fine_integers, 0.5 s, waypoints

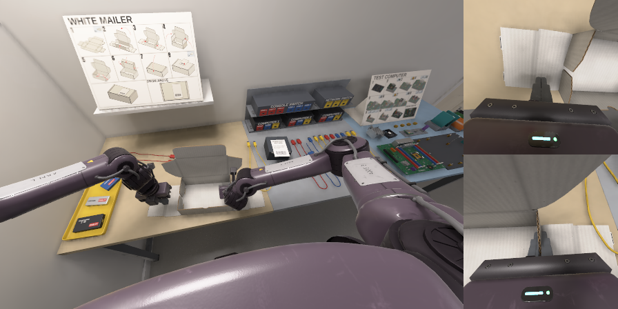R 459 -87 19, 62 -5 -79, -9 -100 0, 3. L 433 203 52, -1 -9 -100, -11 -99 9, 0. Base. Camera 127 -15 688, 61 -14 -78, -22 -98 0
45853,-8673,1870,29421,-1333,10209,261,43299,20294,5195,30458,-1648,-56,0,0,0,0

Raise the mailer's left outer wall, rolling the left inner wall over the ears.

45830,-8801,1043,29431,-1337,10135,370,44878,24736,5283,31161,-1830,-1,4000,-11,3,2
